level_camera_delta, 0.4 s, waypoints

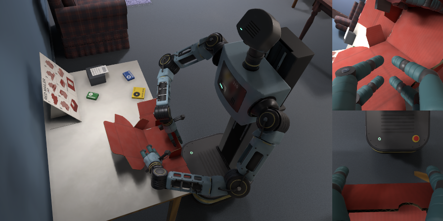R 101 1179 771, 30 95 10, 34 0 -94, 112, tips 19 -66 131, 19 66 131, -19 65 131, -19 -66 131. L -23 1101 615, -21 50 84, 62 73 -28, 10, tips 18 13 131, 19 -13 131, -19 -13 131, -19 10 130. Base. Camera 1839, 4 79 62, 100 -5 0

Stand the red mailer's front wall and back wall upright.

R499502500501501499500t499501500i500500500m500501500r500501500 L536498521495511530499t501500500i500500500m500500500r500506501 B500500500
